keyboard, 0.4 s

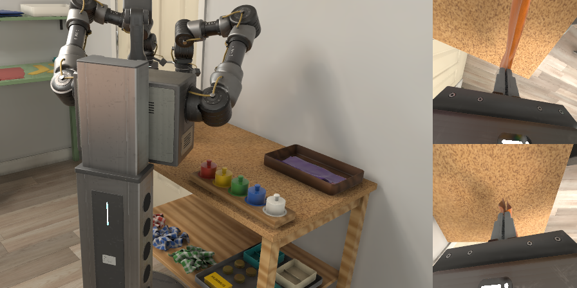R -109 501 1745, 0 100 0, -58 0 -81, 2. L -277 500 1866, 0 100 0, -58 0 -81, 2. Base. Camera 687, 2 36 93, 100 -6 0

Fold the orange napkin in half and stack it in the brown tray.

R> d46 r10 w21 q9 z3 L> d30 r9 s7 q9 z2
